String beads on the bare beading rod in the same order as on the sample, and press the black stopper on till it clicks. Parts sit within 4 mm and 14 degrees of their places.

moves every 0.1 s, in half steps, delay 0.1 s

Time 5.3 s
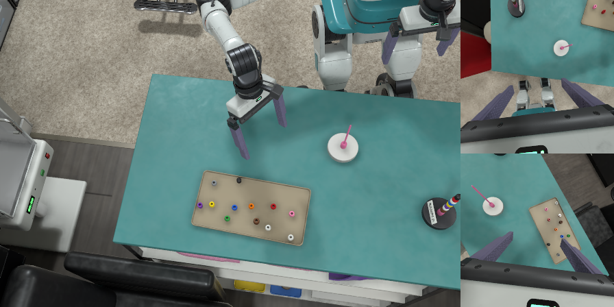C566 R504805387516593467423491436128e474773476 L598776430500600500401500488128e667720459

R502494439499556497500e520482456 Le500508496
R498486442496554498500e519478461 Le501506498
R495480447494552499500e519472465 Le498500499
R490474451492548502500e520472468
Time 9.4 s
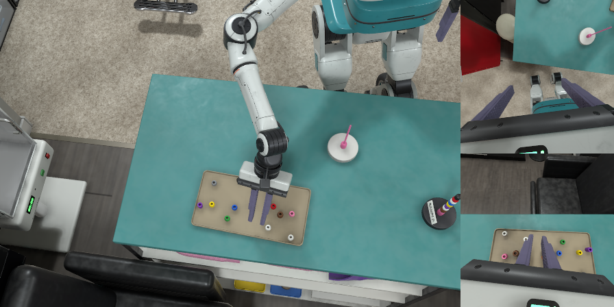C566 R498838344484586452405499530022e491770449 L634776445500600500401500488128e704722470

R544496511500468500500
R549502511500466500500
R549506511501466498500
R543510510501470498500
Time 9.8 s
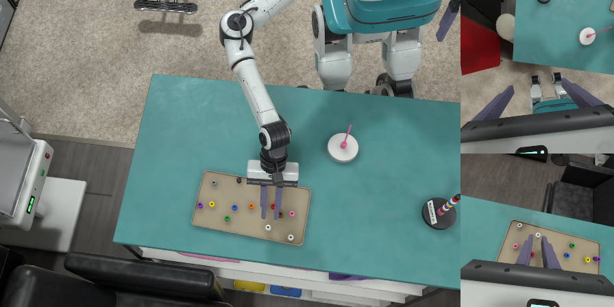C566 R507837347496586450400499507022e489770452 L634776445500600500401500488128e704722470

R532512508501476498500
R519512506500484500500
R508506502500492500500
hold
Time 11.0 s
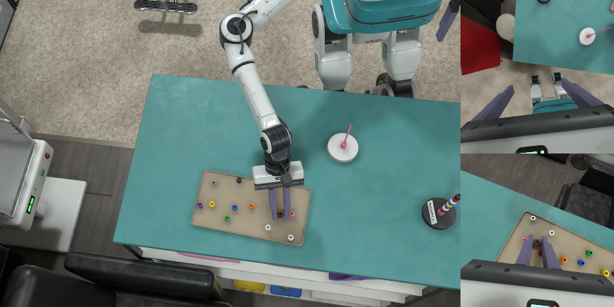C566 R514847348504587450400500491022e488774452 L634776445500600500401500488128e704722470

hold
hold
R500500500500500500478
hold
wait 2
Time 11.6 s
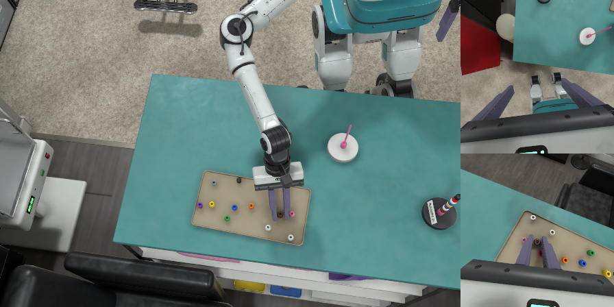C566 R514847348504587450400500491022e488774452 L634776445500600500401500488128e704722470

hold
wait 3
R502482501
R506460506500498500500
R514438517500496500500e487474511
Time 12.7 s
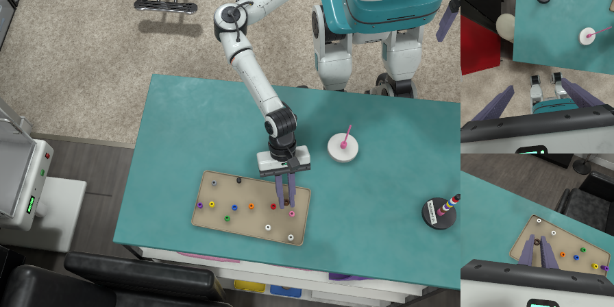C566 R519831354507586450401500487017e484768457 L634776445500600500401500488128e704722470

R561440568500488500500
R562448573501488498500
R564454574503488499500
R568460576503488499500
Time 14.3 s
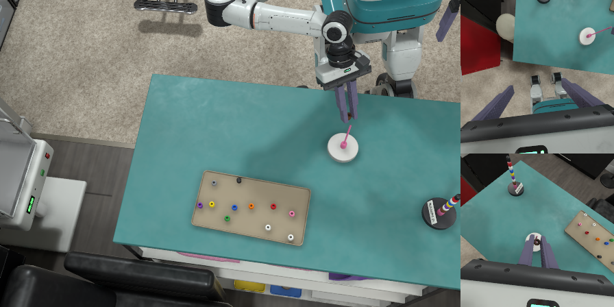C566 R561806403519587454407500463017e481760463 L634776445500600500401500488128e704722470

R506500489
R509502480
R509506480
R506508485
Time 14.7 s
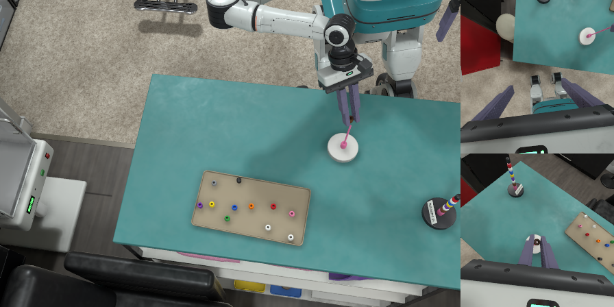C566 R562807400519587454407500463017e482760462 L634776445500600500401500488128e704722470

R504508493
R501510498
R500512500
R500514500
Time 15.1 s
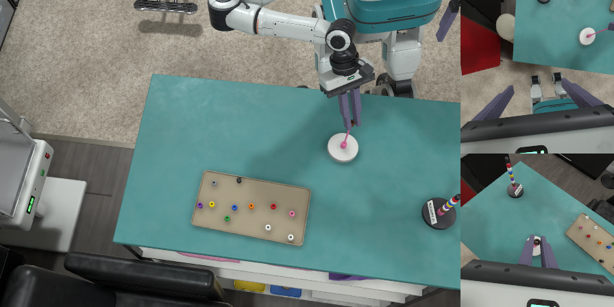C566 R563809399519587454407500463017e483760460 L634776445500600500401500488128e704722470

R500524500
R500536500
R500554500
R500566500
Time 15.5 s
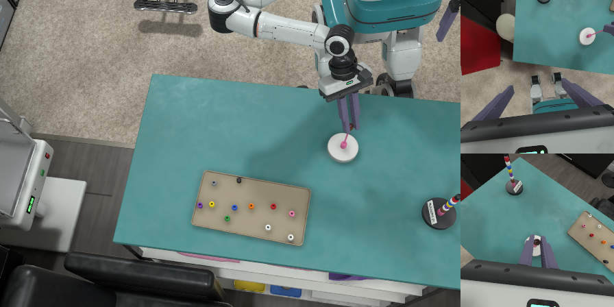C566 R563815398519587454407500463017e482762460 L634776445500600500401500488128e704722470

R500576500
R500576500e501518498
R500566500
R500552500
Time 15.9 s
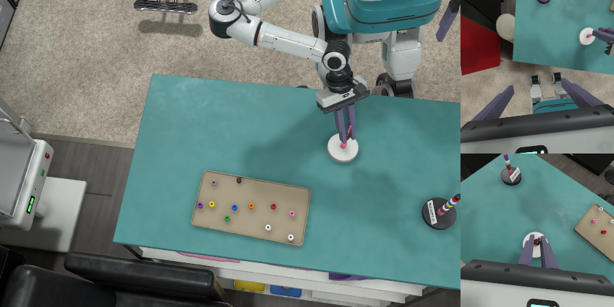C566 R563831398518587454407500463016e482767460 L634776445500600500401500488128e704722470

R499536502
R499522502500500500510
hold
R500502500
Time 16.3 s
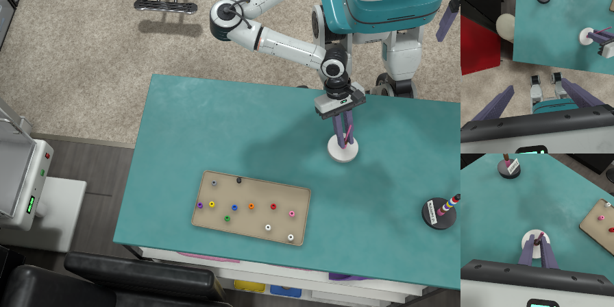C566 R563838399519587454407500463016e482770460 L634776445500600500401500488128e704722470

hold
hold
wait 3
R494500519
R482500540
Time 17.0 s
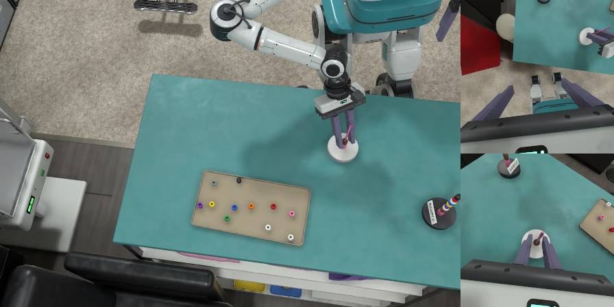C566 R563838399519587454407500463026e482770460 L634776445500600500401500488128e704722470

R464498553500502500500
R449496552500506500500
R433494518500508500500
R423492474500508500500
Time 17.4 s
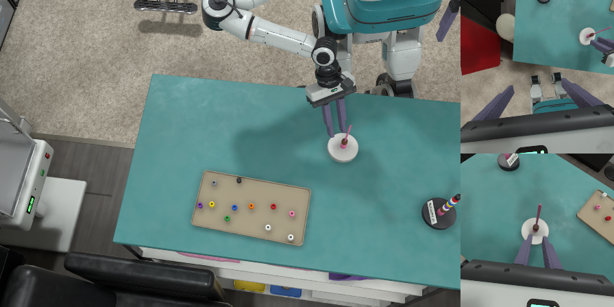C566 R556838409518586453406500465026e476771471 L634776445500600500401500488128e704722470

R424492442502508501500
R432492428500510500500
R439492421500510500500
R442492418500510500500
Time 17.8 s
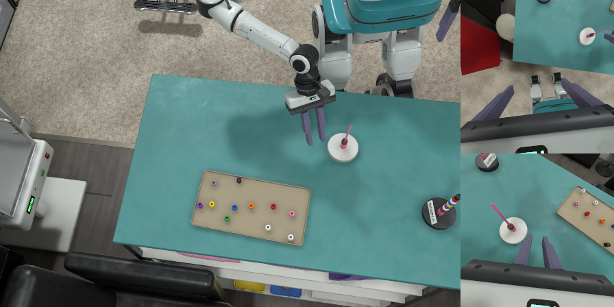C566 R540836399515587452404500471026e473771479 L634776445500600500401500488128e704722470

R445494417500510500500
R448496416499510502500e515490465 Le498500499
R449496415499510502500
R450496413497510501500
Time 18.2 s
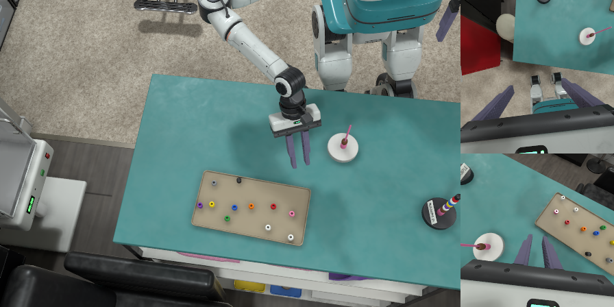C566 R528835381511587452403501478026e475770473 L634776445500600500401500488128e704722470

R452500414497510501500
R452500414499510502500
R453504415500510500500
R453508415498508499500
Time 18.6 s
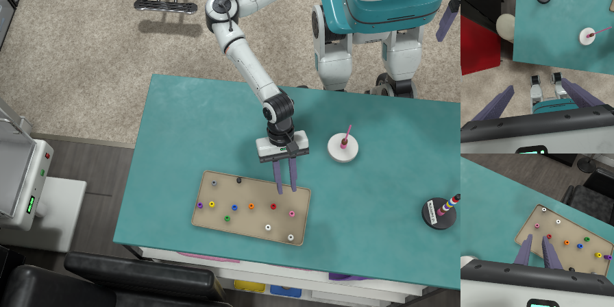C566 R517834362508587451401500485026e481769462 L634776445500600500401500488128e704722470

R455512420497508501500
R461516430499508502500
R471518445499506502500
R479518463499504502500
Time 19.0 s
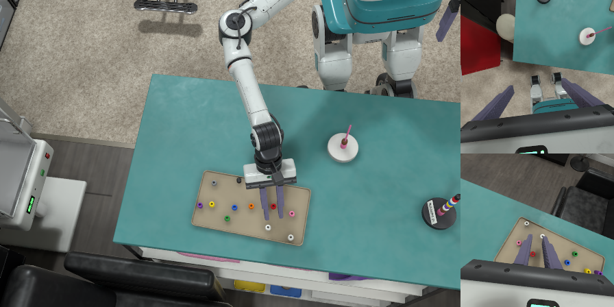C566 R508837344505587451400501491026e489771451 L634776445500600500401500488128e704722470

R489512483
R496504495497502501500 L500500500
hold
hold
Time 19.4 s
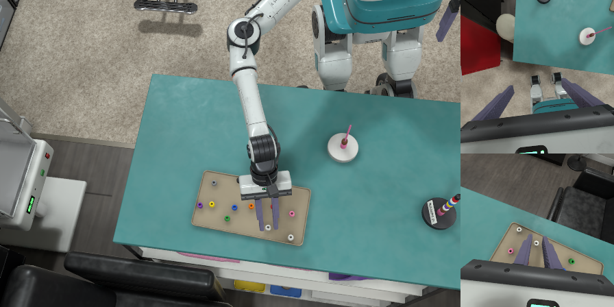C566 R505839339504587450400500492026e493772447 L634776445500600500401500488128e704722470

R500518500
R500534500502500501500
R500536500
R500528500
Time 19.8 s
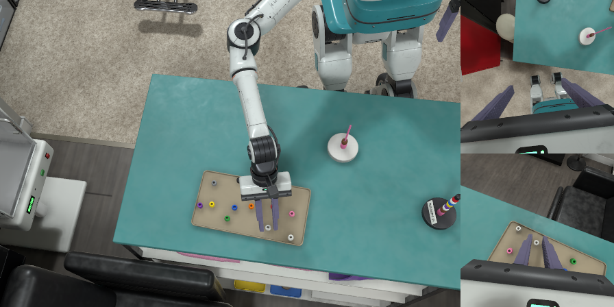C566 R505843339504587450400500493026e493774447 L634776445500600500401500488128e704722470

R500518500
R500510500
R500506500
hold
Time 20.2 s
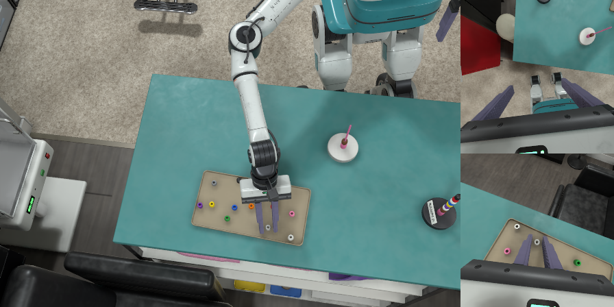C566 R505847339504587450400500493026e494776446 L634776445500600500401500488128e704722470

hold
R500500500500500500473
hold
hold
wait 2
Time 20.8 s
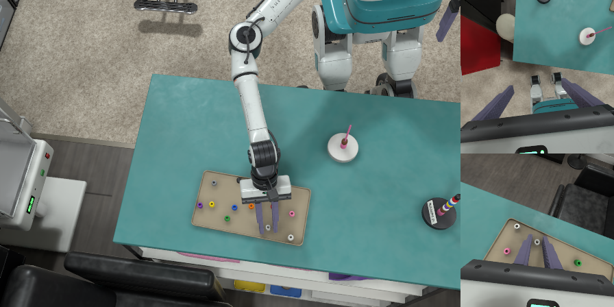C566 R505848339503587450400500493020e494776446 L634776445500600500401500488128e704722470

hold
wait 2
R501482503
R506460506e490476510
R515440518500498500500e480466519
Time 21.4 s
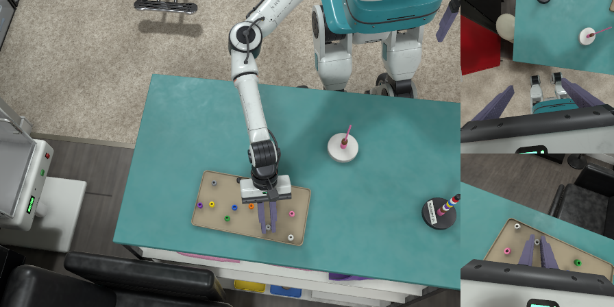C566 R505846340503587450400500493016e494775447 L634776445500600500401500488128e704722470

R529430530500494500500
R541428546500490500500
R551432558500490500500
R558438564503490499500
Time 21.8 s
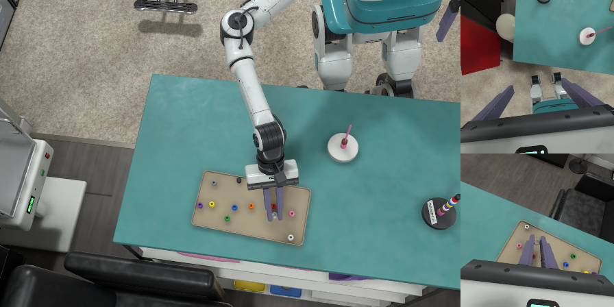C566 R511832346505586450401499489016e488768452 L634776445500600500401500488128e704722470

R563444569503490499500
R566452571503488499500
R567458573503488499500
R569462574503490499500
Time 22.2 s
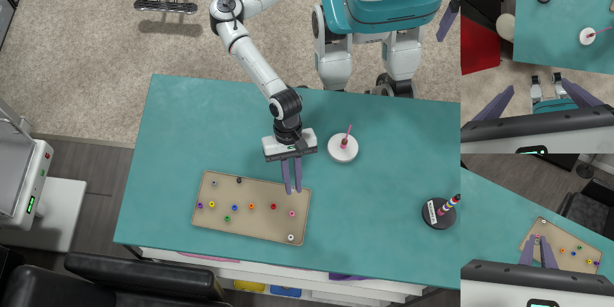C566 R524820361509586450402499481016e482765460 L634776445500600500401500488128e704723470

R569466577501490498500
R571470578501488498500
R571474578503488499500e498484508
R573478579503490499500
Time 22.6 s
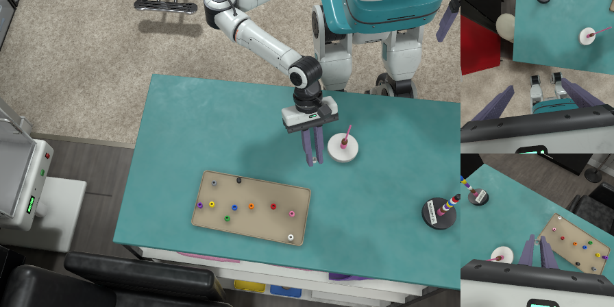C566 R539812377513586451403499474016e479764465 L634776445500600500401500488128e704723470

R573482579503490499500
R567486573502490501500
R562490566502490501500
R549494552501492498500
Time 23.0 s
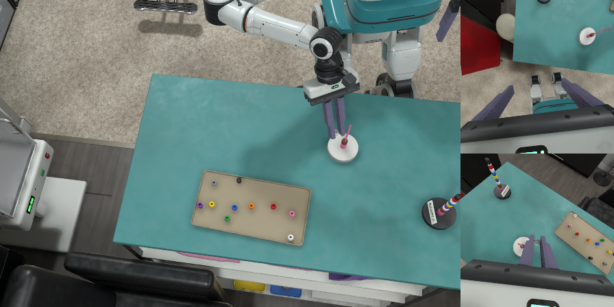C566 R554807394516586452406499467016e480761465 L634776445500600500401500488128e704722470

R534498537
R519500520
R508500507502498501500
hold
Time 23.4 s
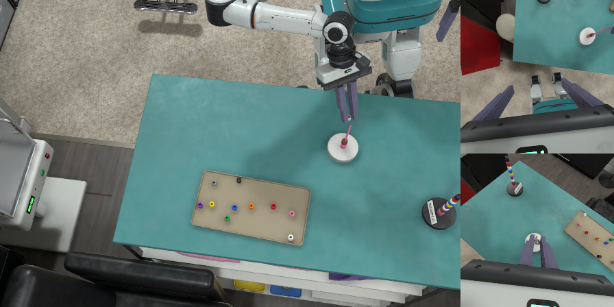C566 R561807403518586453407500464016e481760463 L634776445500600500401500488128e704722470

hold
R502500488
R505502478
R506504481
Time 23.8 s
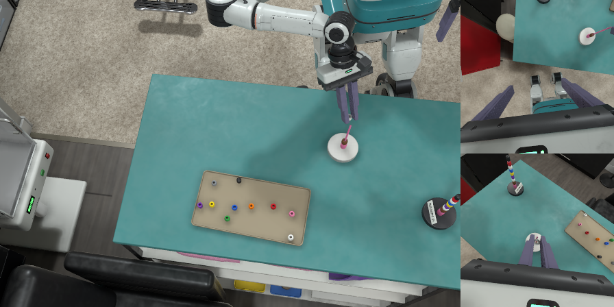C566 R562806402518587454407499463016e482759462 L634776445500600500401500488128e704722470

R505504487
R504506493498500499500
R502510496
R498512499
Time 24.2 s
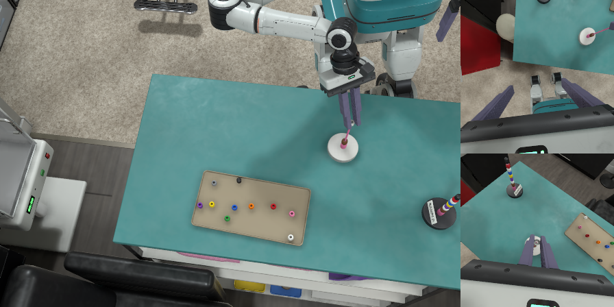C566 R563808399518587454407500463016e483759460 L634776445500600500401500488128e704722470

R497514501
R499528502
R502544501
R501564498e497512501
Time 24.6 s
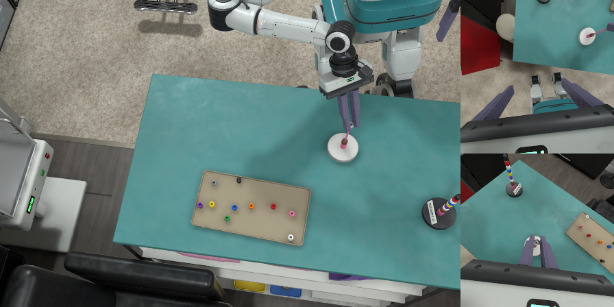C566 R563811399518587453407500463016e482761460 L634776445500600500401500488128e704722470

R501576498
R500574500
R500564500
R500544500
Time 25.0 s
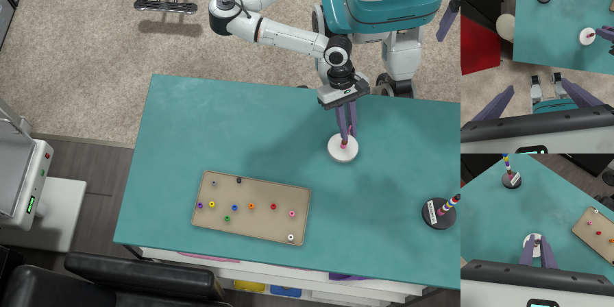C566 R563827398518587453407499463016e482765460 L634776445500600500401500488128e704723470

R500524500500500500510
R499510502500500500508
hold
hold
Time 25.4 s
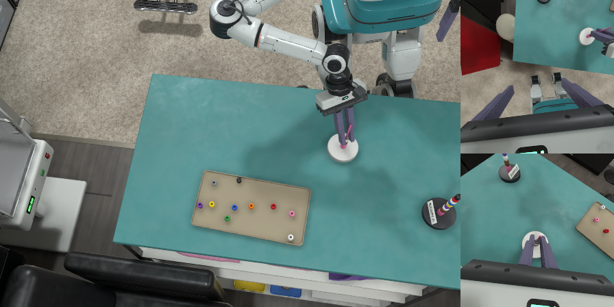C566 R563833398518587453407499463016e482767460 L634776445500600500401500488128e704723470

hold
hold
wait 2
R494500519
R482500540501500498500
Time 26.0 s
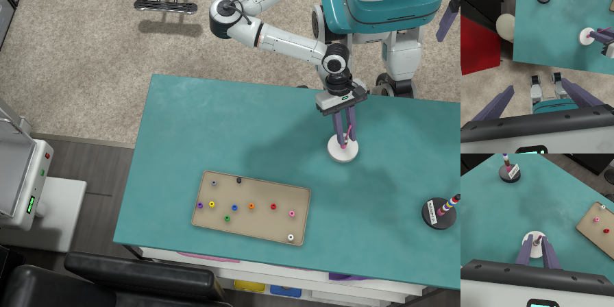C566 R563833399518587453407500463024e482767460 L634776445500600500401500488128e704723470

R463500555501506498500
R443498558500510500500
R422498537500516500500
R407496508502518501500
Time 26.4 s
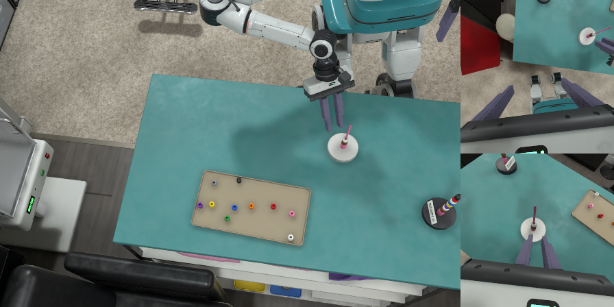C566 R553833410516586452405500468024e476769472 L634776445500600500401500488128e704723470

R401496484502520501500
R403496469500520500500
R405496461500520500500
R407496458500520500500
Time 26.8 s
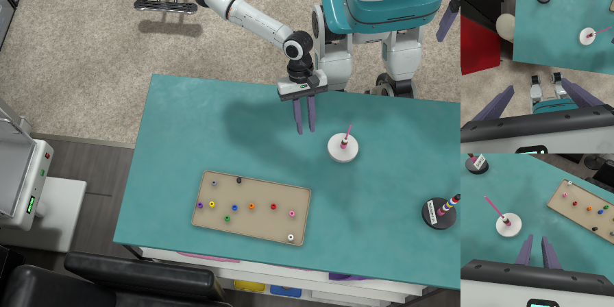C566 R532832406509586451402501483024e470771489 L634776445500600500401500488128e704723470

R410498453500520500500
R412498449500520500500
R411496446499522502500
R411498446499522502500
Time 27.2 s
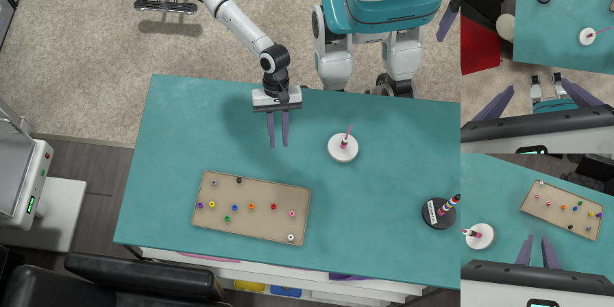C566 R512831395502587450400501498024e470771492 L634776445500600500401500488128e704723470

R414500446499520502500
R416500442499520502500
R416500442500520500500
R416502440500520500500
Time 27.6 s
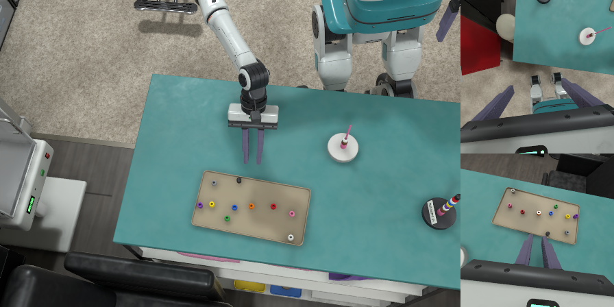C566 R493831383494587451401501513024e470771488 L634776445500600500401500488128e704723470

R416504440499520502500e512490457 Le500498500
R418506441499520502500
R417506438497522501500
R418514441499520502500
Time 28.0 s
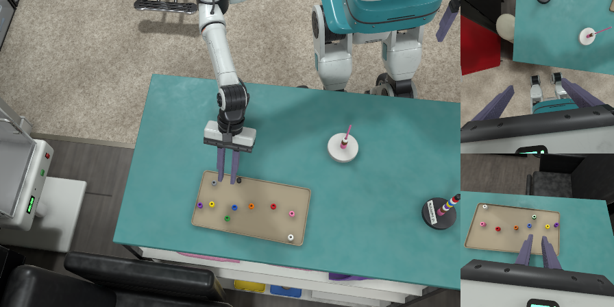C566 R475832370487587452404501528024e473769478 L634776445500600500401500488128e704722470

R425514445499518502500
R433518452499518502500
R448520462498514504500
R465520476498508504500
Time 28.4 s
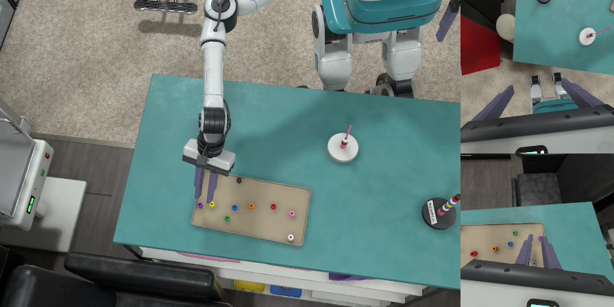C566 R459836359481587455409501541024e479769465 L634776445500600500401500488128e704722470

R483512489
R495504497
hold
hold
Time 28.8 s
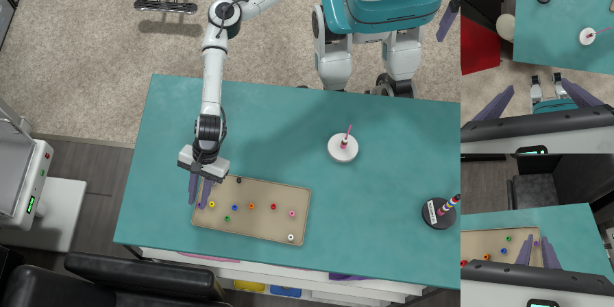C566 R456838357479587455410500543024e481771461 L634776445500600500401500488128e704722470

R500516500
R500532500
R500534500
R500526500
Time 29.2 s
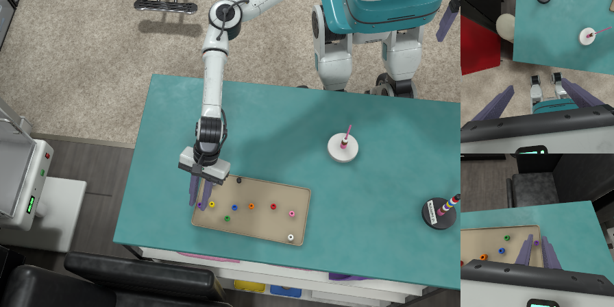C566 R456843357479587455410500543024e481772461 L634776445500600500401500488128e704722470

R502518501
R500510500
hold
hold
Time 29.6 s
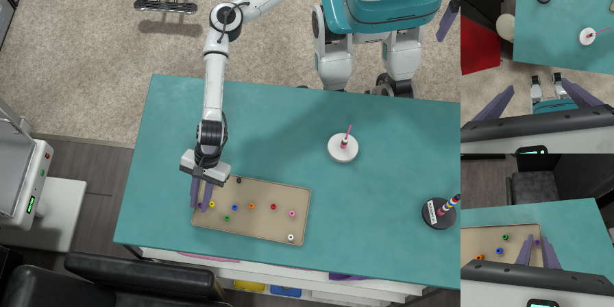C566 R456846357479586454410500543024e482773461 L634776445500600500401500488128e704722470

R500500500500500500476
hold
R500502500
hold
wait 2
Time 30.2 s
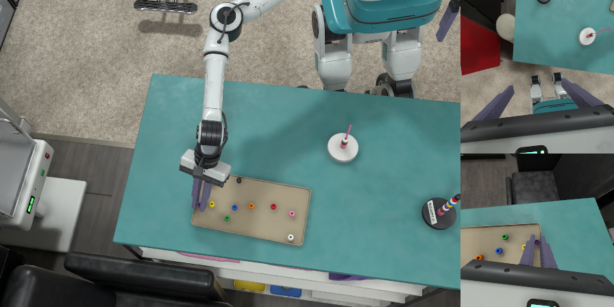C566 R456846357479586454410500543013e482773461 L634776445500600500401500488128e704722470

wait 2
R504482502
R509464505
R524448511500496500500
R543440517500488500500
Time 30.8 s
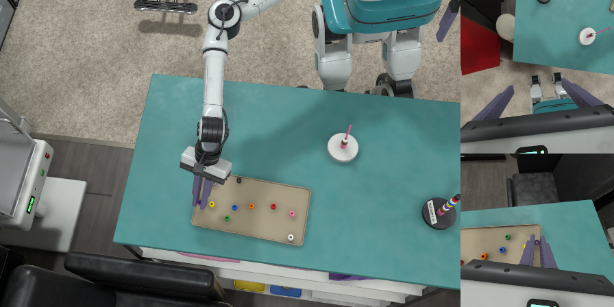C566 R457841358479586454409500542013e481772462 L634776445500600500401500488128e704722470

R560438524501484498500
R572442531503482499500
R580450533503480499500e485486535
R584456535501480498500e487488532
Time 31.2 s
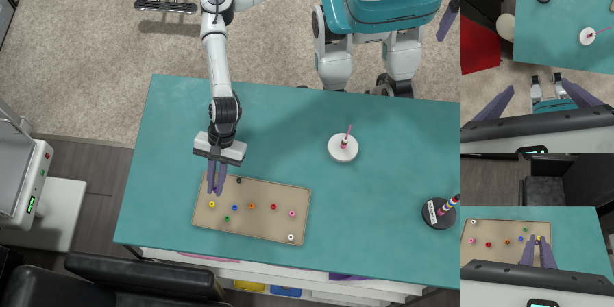C566 R471828363484586452405500531013e477769470 L634776445500600500401500488128e704722470

R587462537501480498500
R589466538501478498500
R589468538501478498500
R589470538501480498500
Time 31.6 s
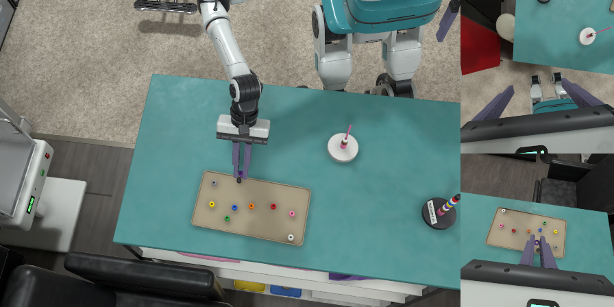C566 R490819371492586450401500516013e474767476 L634776445500600500401500488128e704722470

R592472537503480499500
R592474540503480499500
R592476540501480498500
R592478540501478498500
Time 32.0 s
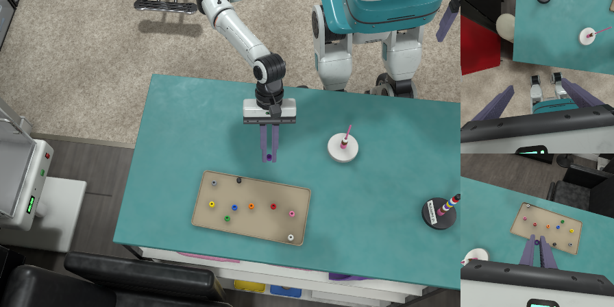C566 R509813380499586450400500501013e473767478 L634776445500600500401500488128e704722470

R593480538501478498500
R593482538502480501500e507486483
R593482538500480500500e508482482
R591484539500480500500
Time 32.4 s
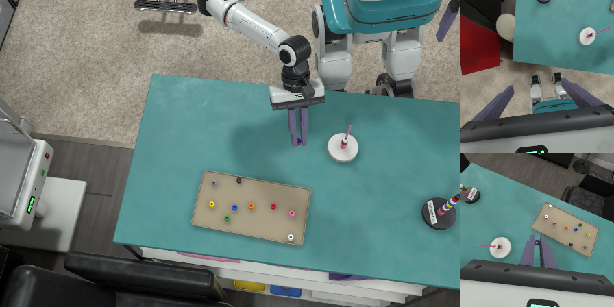C566 R530809388507586450401499486013e474765476 L634776445500600500401500488128e704722470

R591486541503480499500
R591488539503480499500
R585490536501480498500
R577492534501482498500
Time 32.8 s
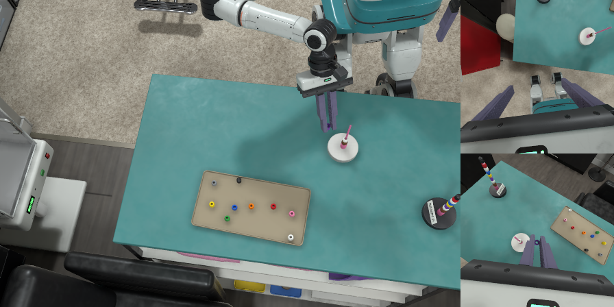C566 R549806397514587452404499471013e477762470 L634776445500600500401500488128e704722470

R561496527500488500500
R545498518500492500500
R525500509
R507500504
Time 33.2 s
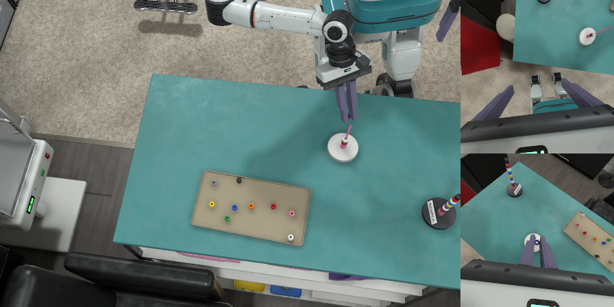C566 R561805402518587453407499463013e481759463 L634776445500600500401500488128e704722470

hold
hold
R503502490
R506502481e508490490
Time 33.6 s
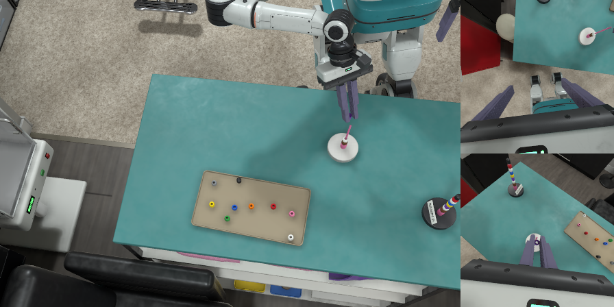C566 R562805402518587453407500463013e481759463 L634776445500600500401500488128e704722470

R509506480
R506506485
R502508492
R499510497
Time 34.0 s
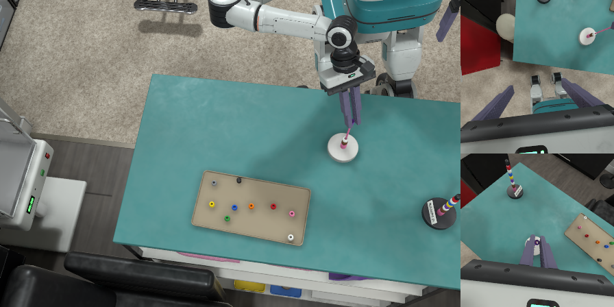C566 R563806399518587454407500463013e483758461 L634776445500600500401500488128e704722470

R500512500
R500516500
R500524500
R500536500
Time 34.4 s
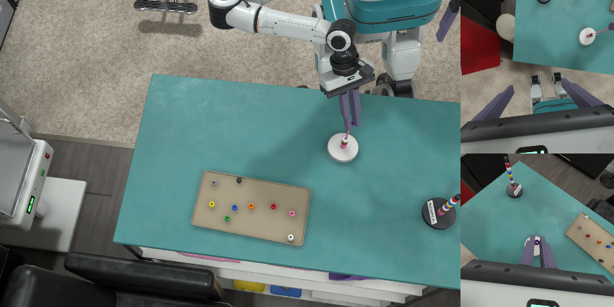C566 R563809398518587453407500463013e483759460 L634776445500600500401500488128e704722470

R500554500
R500566500
R500564500
R502554501
